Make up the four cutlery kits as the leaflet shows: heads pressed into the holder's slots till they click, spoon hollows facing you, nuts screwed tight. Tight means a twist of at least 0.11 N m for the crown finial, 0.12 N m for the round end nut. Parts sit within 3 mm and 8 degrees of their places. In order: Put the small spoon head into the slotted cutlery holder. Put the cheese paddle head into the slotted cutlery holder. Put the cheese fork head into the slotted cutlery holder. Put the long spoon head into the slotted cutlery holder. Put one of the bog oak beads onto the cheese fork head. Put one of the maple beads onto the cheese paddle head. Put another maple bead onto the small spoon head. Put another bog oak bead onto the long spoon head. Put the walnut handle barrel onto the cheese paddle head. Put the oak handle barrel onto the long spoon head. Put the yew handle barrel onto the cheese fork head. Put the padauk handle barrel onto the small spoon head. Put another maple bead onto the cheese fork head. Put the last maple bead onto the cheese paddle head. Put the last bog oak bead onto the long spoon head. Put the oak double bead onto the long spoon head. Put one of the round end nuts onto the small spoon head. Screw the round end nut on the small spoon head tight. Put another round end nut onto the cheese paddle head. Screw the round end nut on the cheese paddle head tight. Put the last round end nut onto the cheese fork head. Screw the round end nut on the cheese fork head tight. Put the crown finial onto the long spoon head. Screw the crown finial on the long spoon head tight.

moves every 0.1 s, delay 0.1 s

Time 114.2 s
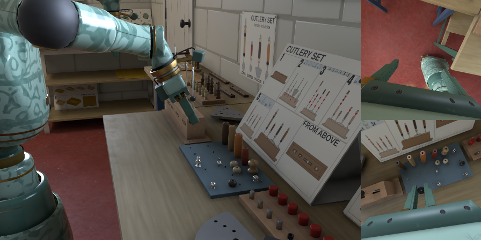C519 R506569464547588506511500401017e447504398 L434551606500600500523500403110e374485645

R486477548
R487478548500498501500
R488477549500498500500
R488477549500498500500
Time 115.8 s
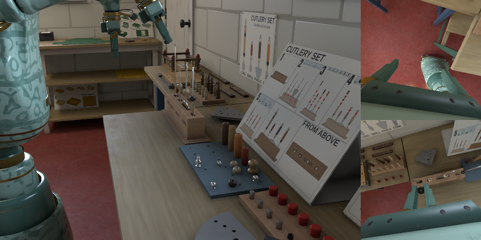C519 R489531547544589510523500403017e465480468 L434551606500600500523500403110e374485645

R503495509
hold
hold
R500500499
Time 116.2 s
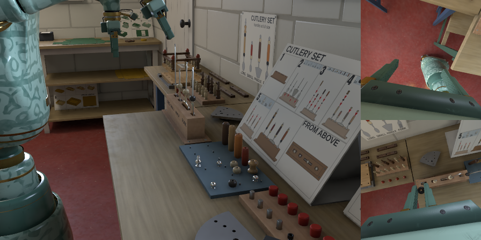C519 R490529552544589511524500403017e464480472 L434551606500600500523500403110e374485645

hold
hold
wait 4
R502500500
R504501500
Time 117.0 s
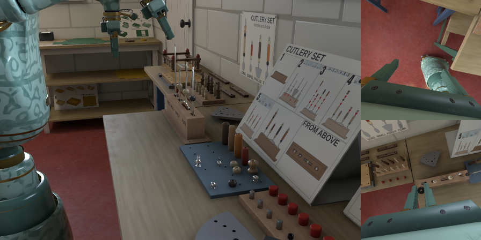C519 R490529552544589511524500403017e464481472 L434551606500600500523500403110e373485645

R504501501
R504501501
R504501500
R504501500
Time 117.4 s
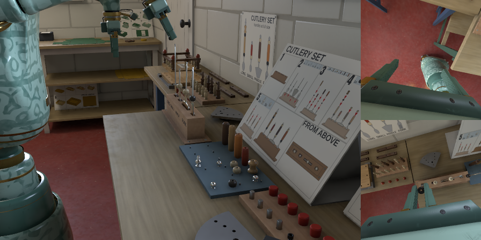C519 R492530552544589511524500403017e464481473 L434551606500600500523500403110e373485645

R504501500
R503502500
R503502501
R503502501
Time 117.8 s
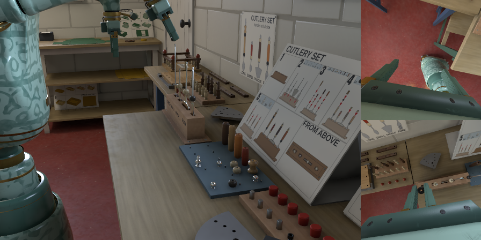C519 R494531552544589511524500403017e464483473 L434551606500600500523500403110e373485645

R501503500
R500503499
R500503499
R499503500
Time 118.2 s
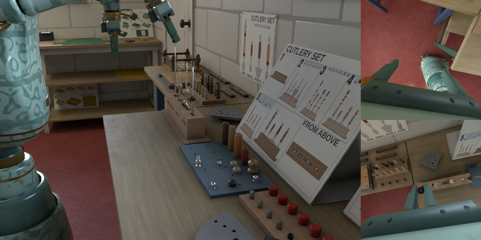C519 R495532552544589511524500403017e464484473 L434551606500600500523500403110e373485645

R499503500
R500503499
R500503499
R499502500
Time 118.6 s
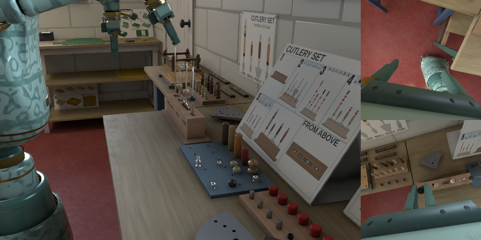C519 R495534552544589511524500403017e464485473 L434551606500600500523500403110e373485645

R499501500
hold
hold
hold
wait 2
